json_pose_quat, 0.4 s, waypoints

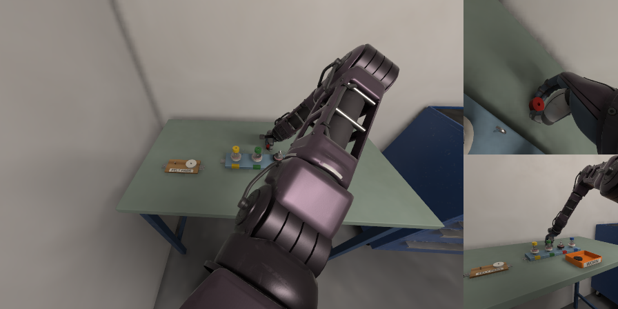R 194 -634 865, 1 0 -100, 48 -88 0, 26, tips 12 19 104, 20 57 105, 5 58 105, -8 36 47, -18 35 43. Base. Head -61 46. Camera 88 -75 1370, 34 -61 -72, -88 -48 0
{"arm": {"position": [0.194, -0.634, 0.865], "rotation": [0.001, 0.969, 0.248, 0.003], "gripper": 0.026, "thumb": [0.012, 0.019, 0.104], "index": [0.020, 0.057, 0.105], "middle": [0.005, 0.058, 0.105], "ring": [-0.008, 0.036, 0.047], "little": [-0.018, 0.035, 0.043]}, "base": [0.000, 0.000, 0.000], "head": [-1.067, 0.803]}

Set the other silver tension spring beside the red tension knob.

{"arm": {"position": [0.179, -0.615, 0.940], "thumb": [0.013, 0.020, 0.104], "index": [0.020, 0.058, 0.105], "middle": [0.006, 0.059, 0.105], "ring": [-0.008, 0.034, 0.053], "little": [-0.018, 0.033, 0.047]}}
